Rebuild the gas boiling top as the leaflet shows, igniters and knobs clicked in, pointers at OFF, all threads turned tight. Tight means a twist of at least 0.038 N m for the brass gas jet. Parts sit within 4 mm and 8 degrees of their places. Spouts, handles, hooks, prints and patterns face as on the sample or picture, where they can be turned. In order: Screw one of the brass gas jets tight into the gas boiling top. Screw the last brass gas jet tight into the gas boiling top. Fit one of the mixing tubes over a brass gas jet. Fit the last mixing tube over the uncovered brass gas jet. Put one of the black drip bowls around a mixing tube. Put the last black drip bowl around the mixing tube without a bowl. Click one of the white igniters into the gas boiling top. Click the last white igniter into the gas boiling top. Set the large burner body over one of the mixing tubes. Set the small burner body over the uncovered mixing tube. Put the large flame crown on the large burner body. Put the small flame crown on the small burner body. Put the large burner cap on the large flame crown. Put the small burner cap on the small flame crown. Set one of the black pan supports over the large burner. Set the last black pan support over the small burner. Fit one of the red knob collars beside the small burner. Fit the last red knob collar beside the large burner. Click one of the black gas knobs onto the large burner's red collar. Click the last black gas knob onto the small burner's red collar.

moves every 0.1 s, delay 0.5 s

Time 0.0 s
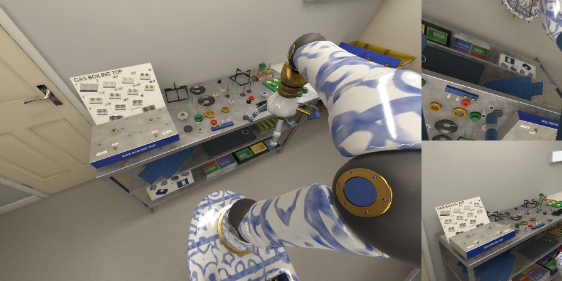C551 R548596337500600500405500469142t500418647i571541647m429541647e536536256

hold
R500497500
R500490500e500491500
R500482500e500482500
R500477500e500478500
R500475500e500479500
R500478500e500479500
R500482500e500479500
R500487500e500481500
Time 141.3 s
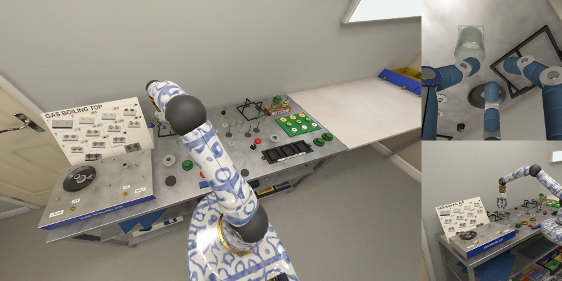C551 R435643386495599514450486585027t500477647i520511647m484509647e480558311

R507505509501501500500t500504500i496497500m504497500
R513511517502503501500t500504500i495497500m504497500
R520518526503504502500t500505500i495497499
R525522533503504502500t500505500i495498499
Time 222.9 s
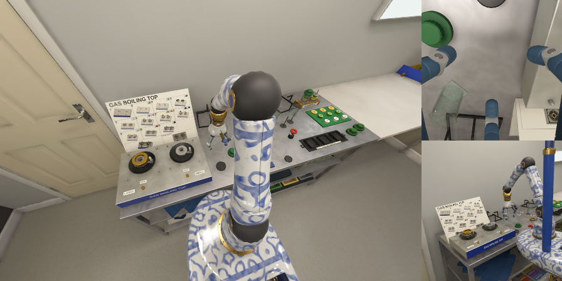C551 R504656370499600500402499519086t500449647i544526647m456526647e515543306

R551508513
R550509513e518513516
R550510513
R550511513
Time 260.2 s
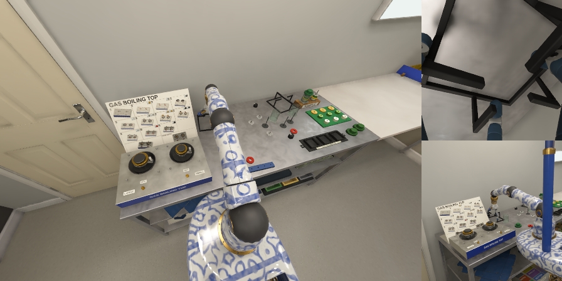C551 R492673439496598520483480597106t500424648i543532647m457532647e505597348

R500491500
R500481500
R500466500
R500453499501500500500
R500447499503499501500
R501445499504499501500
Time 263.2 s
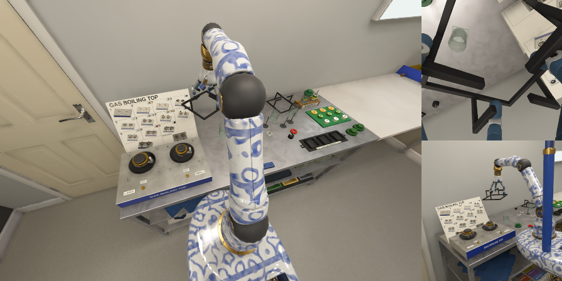C551 R489601397491599512430485570105t500424647i541532646m457531646e510545308

R460516472499486501500
R458516475500486501500
R458516476500486501500
R458517477500486501500
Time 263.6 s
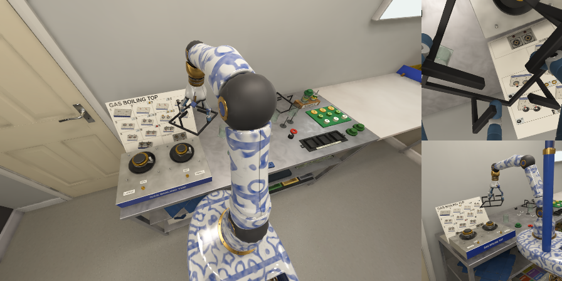C551 R473610377489599507414487550105t500424647i541532646m457531646e509540297

R456517478500486502500
R456517479499486502500
R456518481500485502500
R456519483500485503500
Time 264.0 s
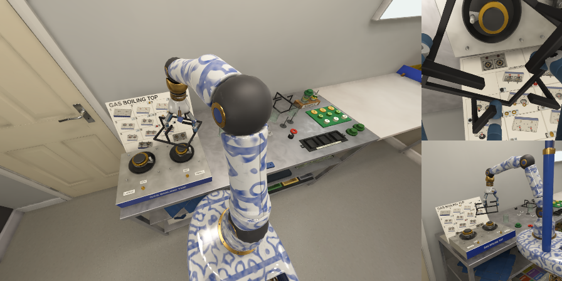C551 R455618365487599504405486529105t500424647i541532646m457531646e506540294

R456520483500485503500
R457521485501484503500
R463523488501484503500
R471524491500485503500
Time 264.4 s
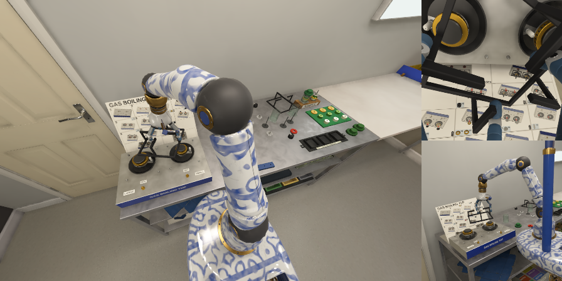C551 R436627355486599500401486508105t500424647i541532646m457531646e499542298

R485521496500491502500
R496516499
R501508500
hold
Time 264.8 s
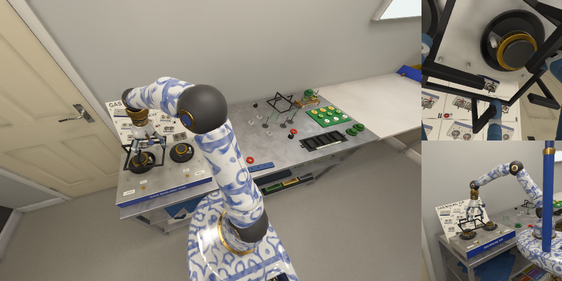C551 R416636347483599497403483485105t500424647i541532646m457531646e489549303

hold
hold
R501503499499500501500
R502508499499499501500
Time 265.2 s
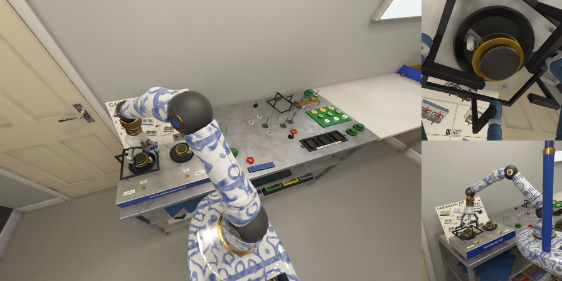C551 R408646345482598495406481471105t500424647i541532646m457531646e483554308

R502511500499499501500
R501511500
R500510500
R500509500
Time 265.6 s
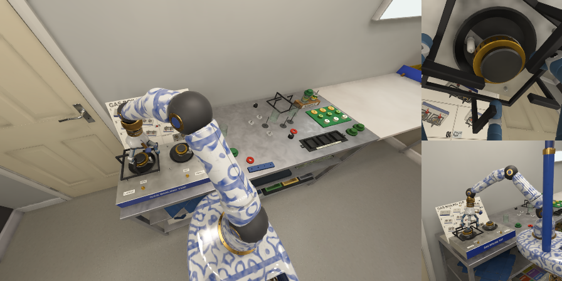C551 R408647345482598495406481471105t500424647i541532646m457531646e483554308

hold
hold
hold
R501500500t500514504i509505500m491505500
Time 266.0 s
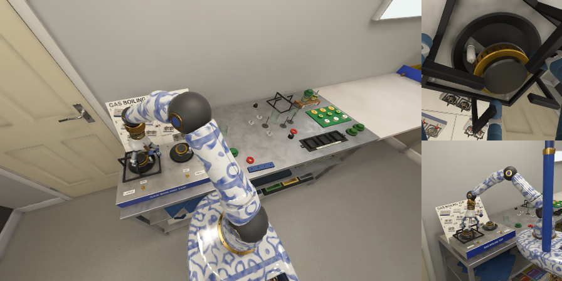C551 R408653344481598493407480470105t500424647i541532646m457531646e483556310

Rt500487496i516509499m484509499
Rt500478490i521510497m480510497
Rt500471485i521507496m479507496
R500502500t500479487i505499500m496499500
Rt500490493i495493502m506493502
R500500500t500495497i491491503m510492503
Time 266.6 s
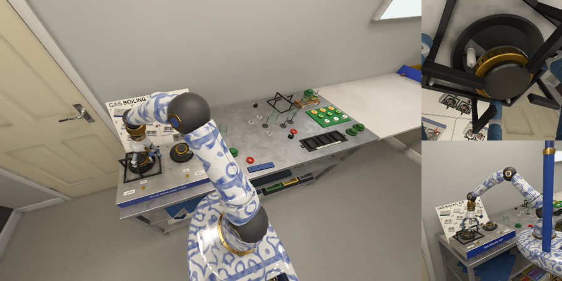C551 R408655345481598494407480470106t500424647i542533646m457532646e482557310

Rt500497498i494493502m507494502
Rt500500499i493492501m506493501
Ri492490500m507492501
Ri492490500m507491501
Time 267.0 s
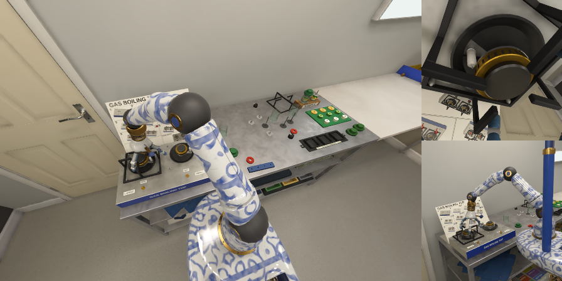C551 R408655345481598493407480470142t500396634i564542644m435541644e482557311

R501500500
Ri497495501m502496501
R500498500i500498501m499500500
R498496500
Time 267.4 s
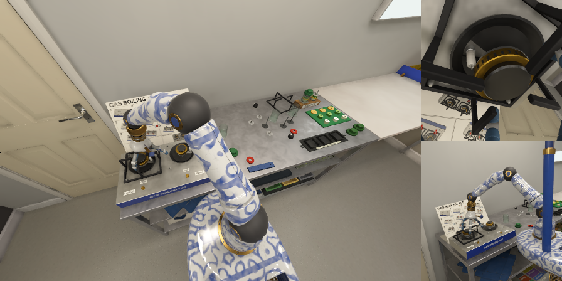C551 R408655345481598493407479470142t500391630i557534647m444534646e482557311

R498491500i504504500m496505499
R499485500i507508499m497504499
R500478500i505507499
R501473500i501501499m499500500
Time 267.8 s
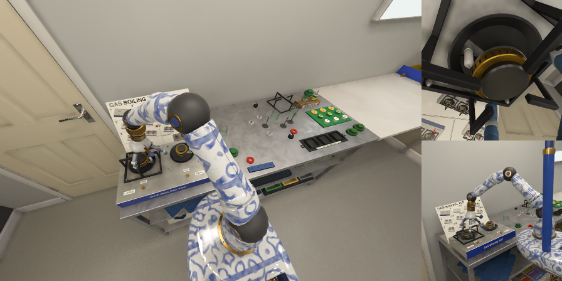C551 R408655344480598493407479470134t500393630i551529646m449529647e482557310

R500477500i499497500
R500484500i498497500
hold
R500498500
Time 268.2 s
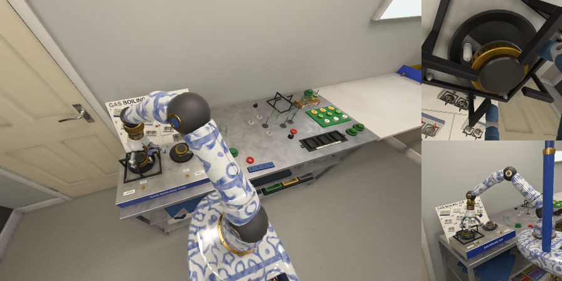C551 R407652344481598493407480470138t500393630i553531647m446531647e482556309

hold
hold
R500493500500501500500t500522514i497498500m503498500
R501487501500504499500t500526516i495497500m505497500
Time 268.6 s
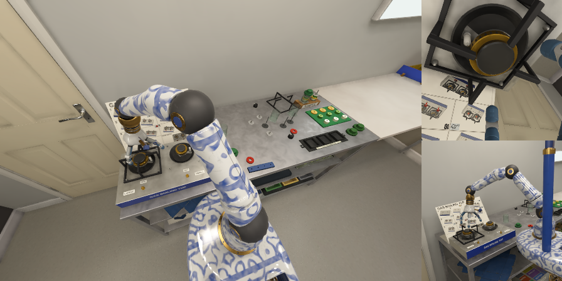C551 R407642344481598493407479470141t500393630i556533646m445532646e484553307

R506488507500509499500t500523512i495497500
R511491514500514498500t500515504i495497500m505497500
R518492522500517498500t500509501i495497500m505497500
R522492528500517499500t500508500i495497500m505497500
R527492534501517499500t500508500i495497500m505497500
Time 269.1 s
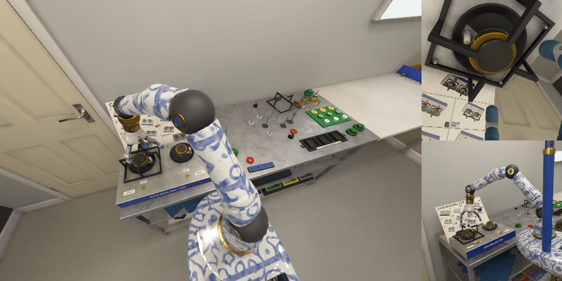C551 R407640344481598493407479471136t500398634i554532646m445532646e485553307

R529491538501517498500t500509500i495497500m504497500
R530491539500517499500t500510500i495497500m504497500
R531492540501517499500t500509500i495497500m504497500
R532493540501517499500t500508500i496497500m504498500
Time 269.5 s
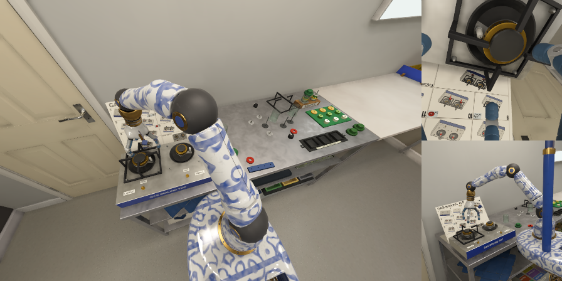C551 R412636350482598497402482489109t500424646i548528646m452528646e486551306

R530493539501517500500t500507500i496497500m505498500
R529494537501517500500t500507500i496497500m504498500
R527494534501517500500t500506500i496498500m504498500
R523495529501517500500t500505500i496498500m504497500
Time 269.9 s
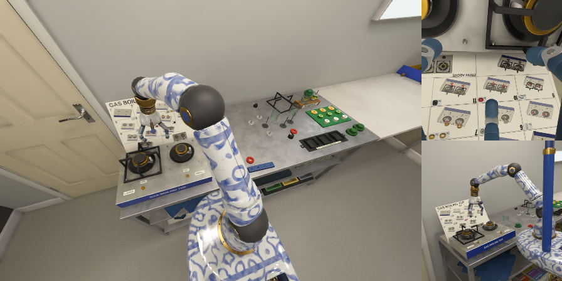C551 R423632364483599501402483512095t500434646i543525646m456525646e490551309

R518496524502517500500t500505500i496498500m504497500
R511497515502514500500t500505500i496498500m504498500
R505499506501510501500t500505500i496498500m504498500
R502500502t500505500i496498500m504498500
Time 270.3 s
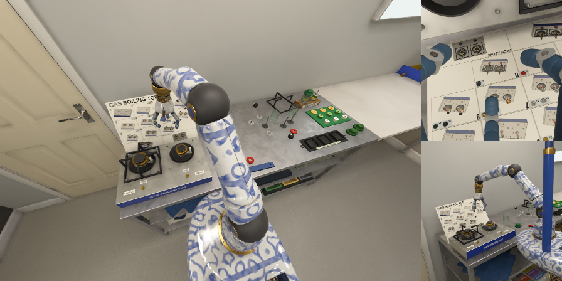C551 R438629384485599507410483540079t500445646i537521646m462522646e493553314

R501500501500502500500t500505500i496498500m504498500
R500500500t500505500i496498500m504498500
Rt500504500i496498500m504498500
Rt500504500i497498500m504498500
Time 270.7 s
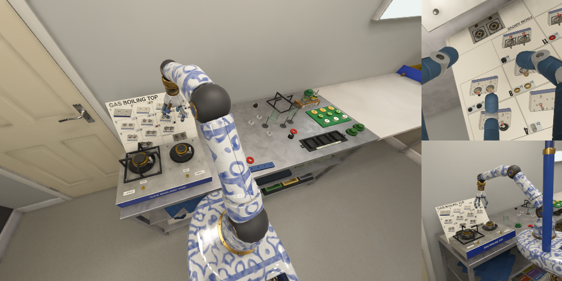C551 R446627395487598512422482560068t500452646i533519646m466519646e494555317

Rt500504500i497498500m504498500
Rt500504500i497498500m504497500
Rt500504500i497498500m504497500
Rt500504500i497498500m504497500 B500499500
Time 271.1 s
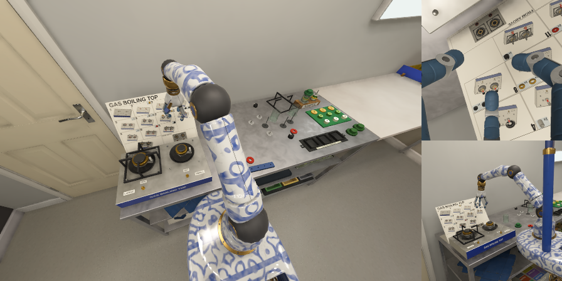C551 R447627395487598513426482565057t500458646i528517646m471517646e494555317

Rt500504500i497498500m504498500 B500496500
Rt500504500i497498500m504498500 B500491500
Rt500504500i497498500m504498500 B500485500
Rt500504500i497498500m504498500 B500480500
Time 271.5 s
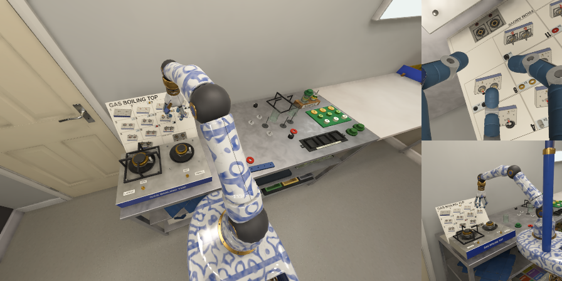C551 R447627395487598513426482564047t500463646i525514646m475514646e494555317

Rt500504500i496498500m504498500 B500475500
Rt500504500m504498500 B500470500
Rt500504500i496498500m504497500 B500466500
Rt500504500i496498500m504497500 B500461500
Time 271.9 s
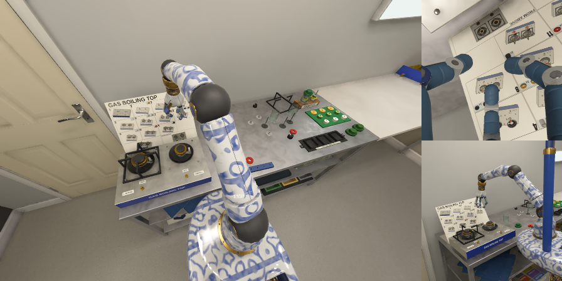C551 R447627395487598513426482564037t500468646i521512646m480512647e494555317

Rt500504500i496498500m504497500 B500457501
Rt500504500i496498500m505498500 B500453501
Rt500504500i496498500m505498500 B500450500
Rt500504500i496498500m505497500 B500447500
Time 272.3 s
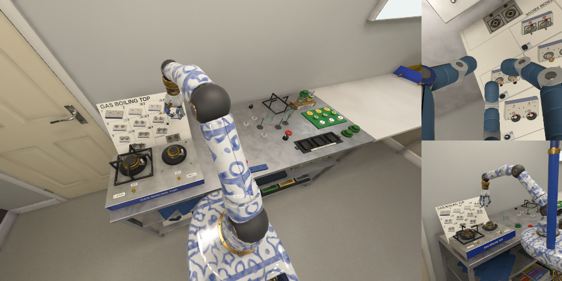C551 R447627395487598513426482564027t500473646i517510646m484509647e494555317

Rt500504500i496497500m505497500 B500444500
Rt500504500i496497500m504497499 B500441500
Rt500504500i496497500 B501440500
Rt500505500i495497500m502499500 B501438501
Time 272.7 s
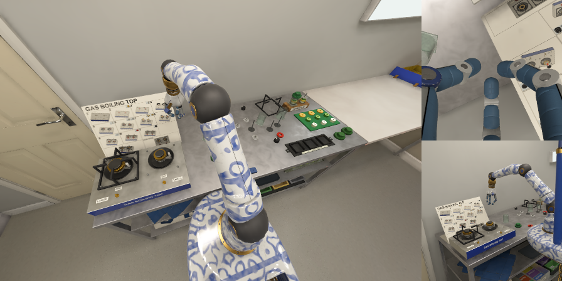C551 R447627395487598513426482564017t500478646i513508646m489506647e494555317

Rt500505500 B500437501
Rt500505500 B500437500
Rt500505500m503500499 B500437500
Rt500505500 B500437501
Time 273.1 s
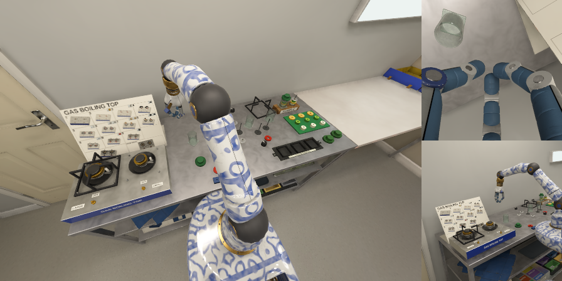C551 R447627395487598513426482564006t500483646i509505647m494503647e494555317

Rt500506500 B500438501
Rt500503499i494497497m506498497 B500439500
Rt500504498i492496496m508496496 B500441500
Ri493496496m507496496 B500443500
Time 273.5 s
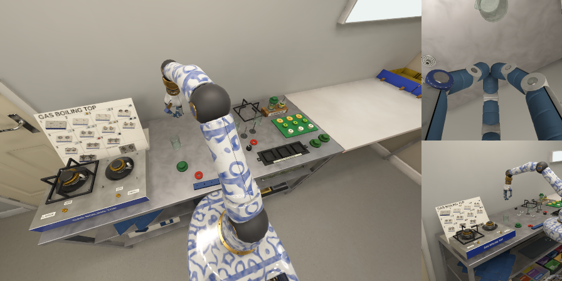C551 R447627395487598513426482564001t500488646i507503648m494502648e497555318

Rt500504498i493496496m507496496 B500446500
B500449500
Ri493496496 B500452500
B500456501
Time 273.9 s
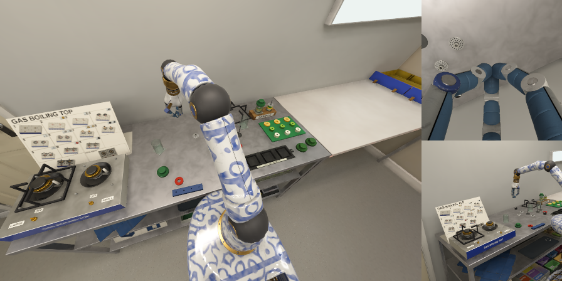C551 R447627395487598513426482564000t500492648i507504648m494504648e494555317

B500460501
B500464500
B500469500
Rm506496496 B500474500
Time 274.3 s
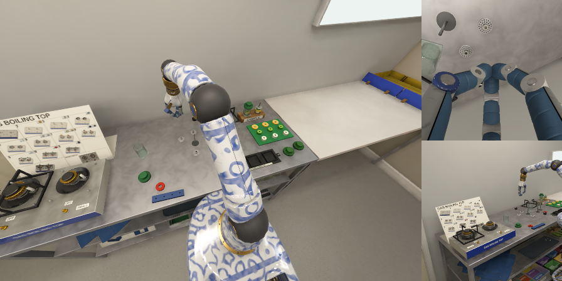C551 R446627395487598513426482564000t500492647i506504648m494503648e496555317

Ri494496496 B500479500
B500484500
B500489500
hold
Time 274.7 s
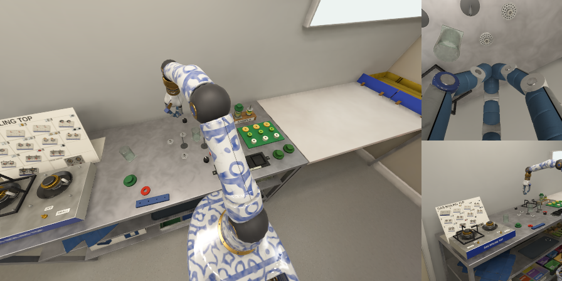C551 R447627395487598513426482564000t500492647i506504648m494503648e494555317

hold
hold
hold
hold
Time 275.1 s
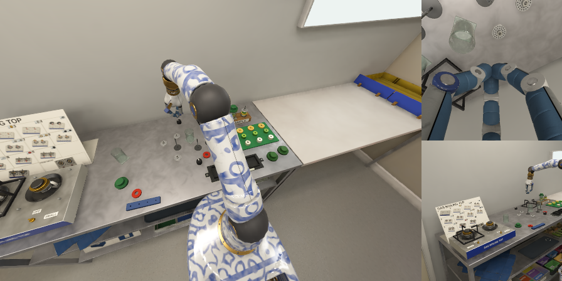C551 R446627395487598513426482564000t500492647i506503648m494503648e493555316

hold
R500500500500501500500
R502500502500504500500i495496496m505496496
R504502505501509501500
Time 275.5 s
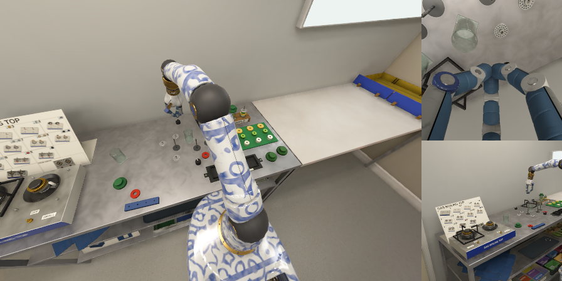C551 R447627395487598513426482564000t500492647i506503648m494503648e494555317

R510504512501513501500t500503497m505497496
R516506520501516502500
R522510528502517502500t500503498
R525512533502517502500m505497497
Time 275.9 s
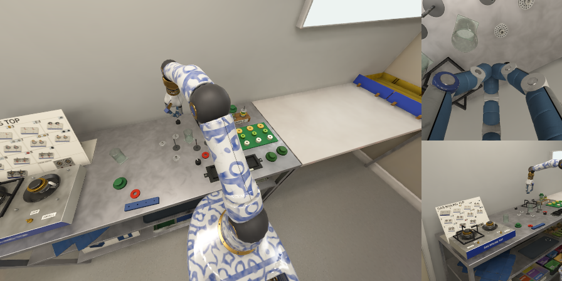C551 R447627395487598513426482565000t500492647i506503648m494503648e494555317

R528514536502517502500
R529516538502516502500
R530517539502516503500
R530518538502516503500
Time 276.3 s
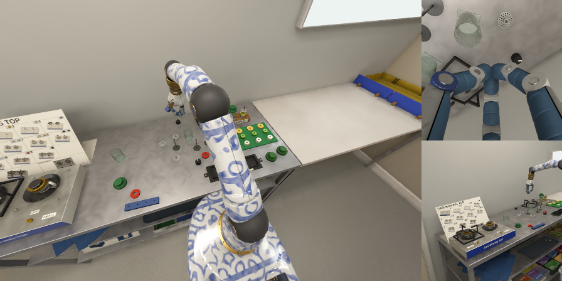C551 R451629401488598516440480577000t500492646i506503647m494503647e494556318

R529520537502516503500
R529522537503516503500
R527524535503516503500
R524527531503516504500
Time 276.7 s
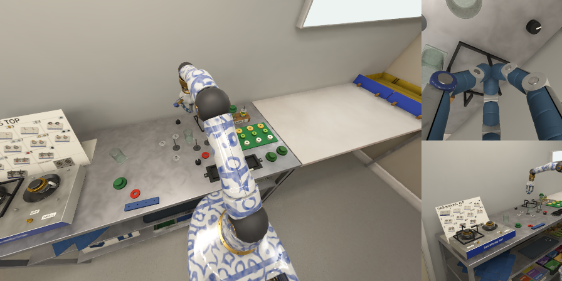C551 R461634414489597521459477588000t500491646i506503647m494503647e495564327

R519530526503516504500
R515530520503516504500
R509525511502512503500
R503518505502507502500
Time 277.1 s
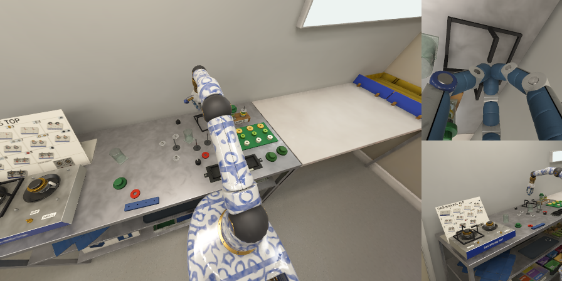C551 R476644433491596526486473595000t500491646i506503647m494503647e499577338

R500509501
R500502500501501500500
hold
hold
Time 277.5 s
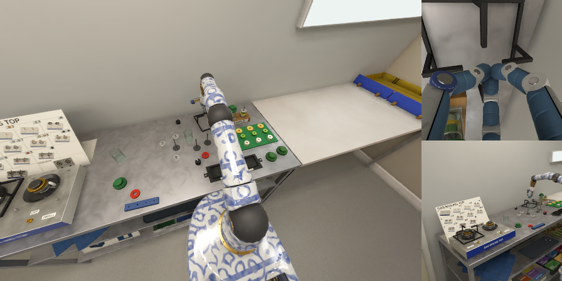C551 R485657445492595531512470595000t500491646i506503647m494503647e503591346

R499504499499500500500i496497497
R498509498
R499512499
R500511500m504497497
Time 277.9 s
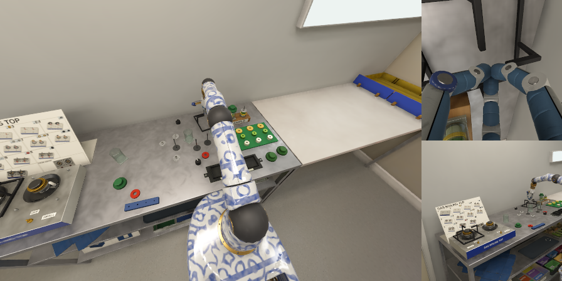C551 R486662446493594533519469593000t500491646i506503647m494503647e503592346

R500510500
R499509499
R497505499
R494501498
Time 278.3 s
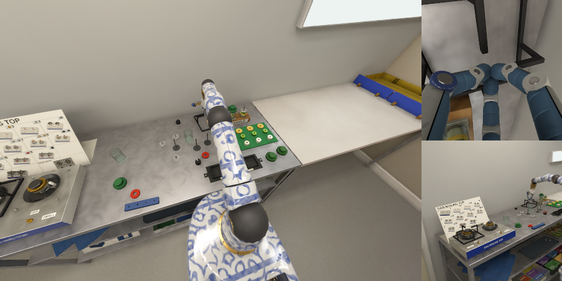C551 R486664446493595532519470593000t500491646i507503647m494503647e502593346

R491500498
R489499497
R486499496t500507497i491494495m509494495
R485499496m509495495
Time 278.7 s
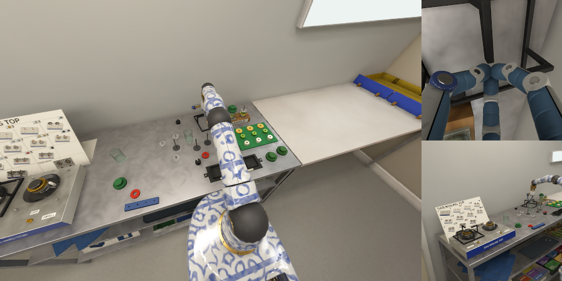C551 R485669446493595532519470593000t500492646i507503647m493503646e502595347

R485500496
R485500496i491494495m509495495
R485499496499499500500m510495495
R485500496i490494495
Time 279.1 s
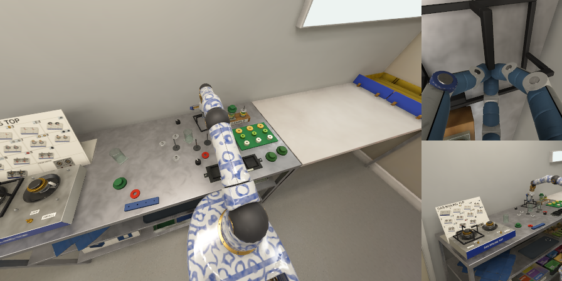C551 R483669445493595532519470593000t500492646i507503647m493503646e500595346

R487500496500500500500
R490499497t500507497
R493499498i489494494m511494494
R495499499m512494494
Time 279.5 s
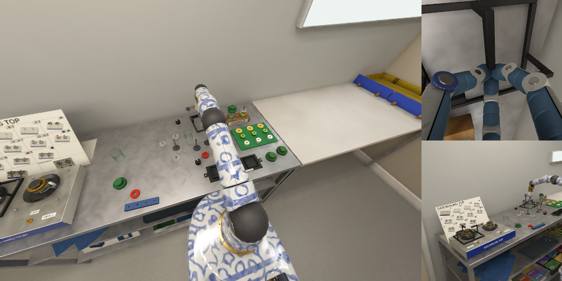C551 R475669443493595532519470593000t500492646i506503647m494503647e496594345

R499493500t500508496i488493493
R504487501500499500500m512494493
R507483501500494499500t500507497i490494494m510495494
R507484501500489498500t500508496i488493493m512494493
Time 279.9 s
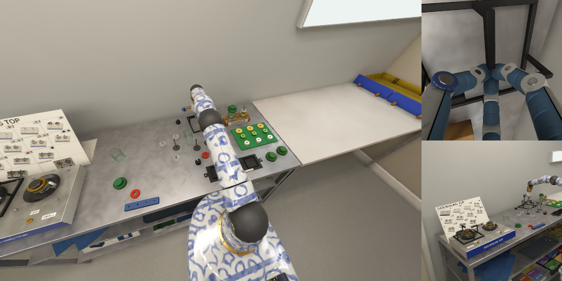C551 R470669442493595531518470594000t500492647i506503647m494503647e494595345

R506487501500485497500t500510495i486493492m514493492
R505491500500483496500t500511494i485492490m515492490
R504493500500483496500t500512493i483491489m517491489
R505493500500483497500t500513493i482490488m518490488
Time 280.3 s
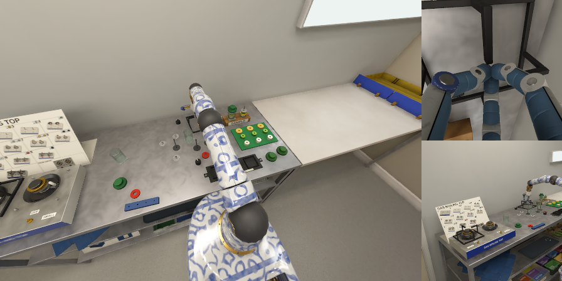C551 R470666442493595531518470594000t500492647i506503648m494503648e494594344

R505494500501483497500t500513492i481489487m519490487
R504494500501484497500t500507496i489494493m511494493
R503495499500487497500t500503498i495497496m505497496
R503496500500490498500t500503498
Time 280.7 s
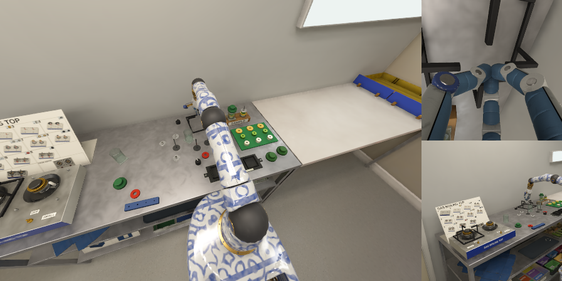C551 R472660442491595530496470595000t500493647i506503648m494503648e497592345

R502498500500494499500t500503498
Ri495496497
hold
R500499500
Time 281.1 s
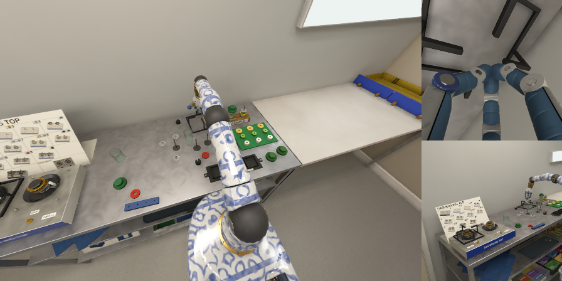C551 R474658442488595528470469590000t500493647i505503647m494503647e500592345

Rt500494499i505503500m495503500
Rm496503500
Rt500489503m496503500
Rt500488504i504503500m496503500
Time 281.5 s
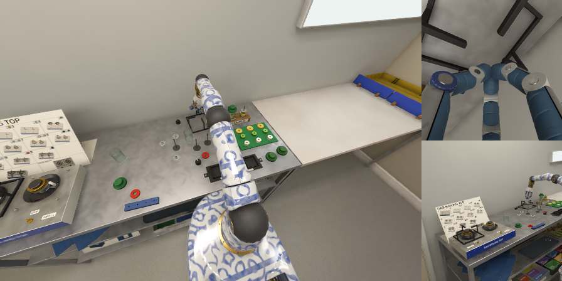C551 R475657442487595527461470587000t500491646i506503647m494503647e501593346

Rt500488504i504503500m496503500
Rt500487503i504503500m496503500
Rt500488502
Rt500487502i503502500m496502500
Rt500487501i503502499m496502499
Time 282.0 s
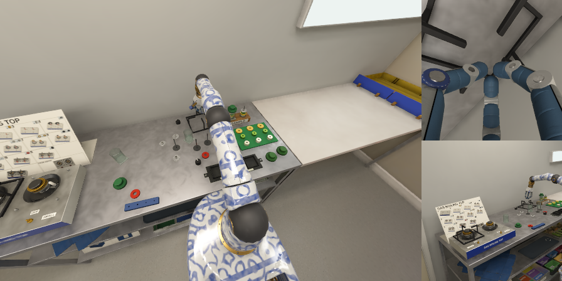C551 R475656442487595527461470587010t500484646i511505647m490505647e501593346

Rt500487500i503502499
Rt500487500i504502500m496503500
Rt500487500i505503501m495503501
Rt500487499i505503501m494503501
